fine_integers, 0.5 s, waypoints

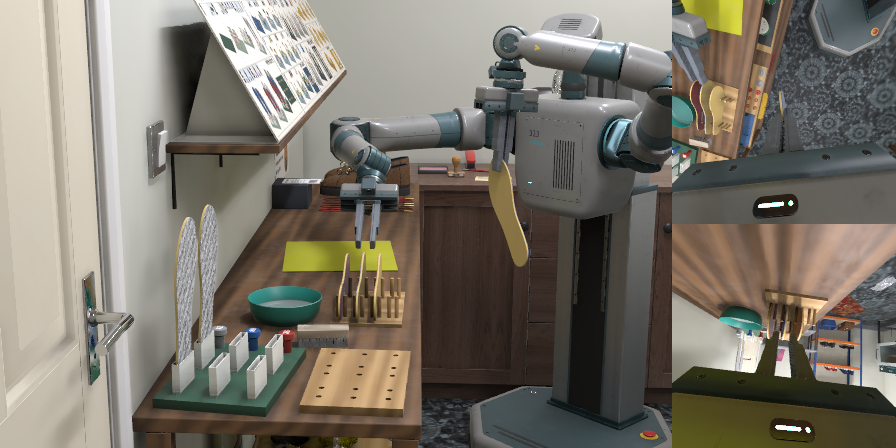R 805 44 921, 61 61 -50, -70 71 0, 19. L 576 218 1082, 8 -2 -100, -94 32 -9, 3. Base. Camera 2212 1654 1446, -62 -75 -22, -77 64 -1
80471,4403,92118,-8108,19742,4688,1883,57625,21808,108211,-17950,25056,-976,326,0,0,0

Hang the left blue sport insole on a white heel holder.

84039,7948,88540,-8206,19643,4692,1883,57620,21817,108215,-17952,25059,-979,19,-5,-26,0
